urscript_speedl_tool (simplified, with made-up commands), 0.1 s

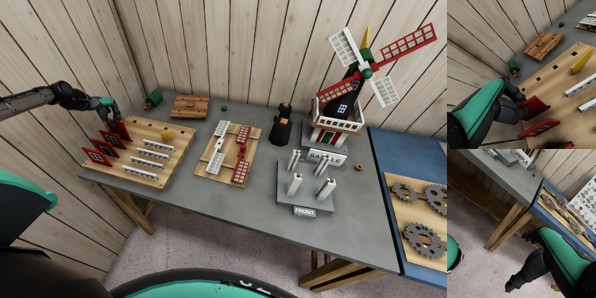R 461 657 -106, -1 100 1, 29 -1 96, 96, tips 15 -12 123, 21 106 124, 4 106 125, -13 107 122, -28 104 102. L -423 512 575, 0 100 0, -29 0 -96, 1, tips 15 -39 124, 23 -55 125, 5 -55 125, -10 -40 61, -21 -40 54. Base. Head 17 49. Camera 1453, 0 76 65, 100 0 0

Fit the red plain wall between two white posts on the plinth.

right: speedl(in_tool([0.000, 0.000, 0.000, 0.00, 0.00, 0.00]), a=5)
right: rq_move(0)
right: set_thumb([0.000, 0.000, 0.000])
right: set_index([0.000, 0.000, 0.000])
right: set_middle([0.000, 0.000, 0.000])
right: set_ring([0.000, 0.000, 0.000])
right: set_little([0.000, 0.000, 0.000])
left: speedl(in_tool([0.069, 0.004, -0.134, 0.09, -0.03, 0.00]), a=5)
left: rq_move(255)
left: set_thumb([0.000, 0.000, 0.000])
left: set_index([0.000, 0.000, 0.000])
left: set_middle([0.000, 0.000, 0.000])
left: set_ring([0.000, 0.000, 0.000])
left: set_little([0.000, 0.000, 0.000])
set_base([0.000, 0.000, 0.00])
set_head([0.00, 0.00])
